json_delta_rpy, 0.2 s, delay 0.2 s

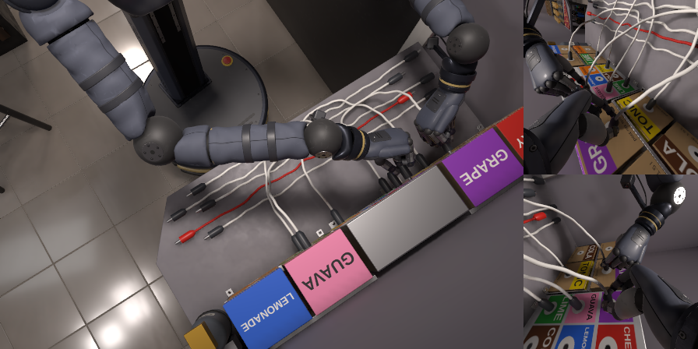R 677 128 208, 70 10 -71, 13 96 26, 4, tips 16 33 125, 16 59 125, 7 45 62, -10 43 56, -22 42 51. L 694 242 193, 70 10 -71, 12 96 26, 3, tips 14 -34 124, 22 -59 125, 7 -45 62, -11 -43 56, -22 -42 50. Camera 637 -229 1117, -15 13 -98, 65 76 0

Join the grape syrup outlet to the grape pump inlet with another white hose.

{"right": {"position": {"x": -6.4, "y": 1.9, "z": 0.4}, "grip": 0.06, "thumb": {"thumb_x": -0.3, "thumb_y": -15.1, "thumb_z": 4.0}, "index": {"index_x": -1.6, "index_y": 12.3, "index_z": 4.3}}, "left": {"position": {"x": -7.3, "y": 1.7, "z": -1.1}, "grip": 0.05, "thumb": {"thumb_x": -0.8, "thumb_y": 13.3, "thumb_z": 3.1}, "index": {"index_x": 2.7, "index_y": -14.2, "index_z": 4.1}}}
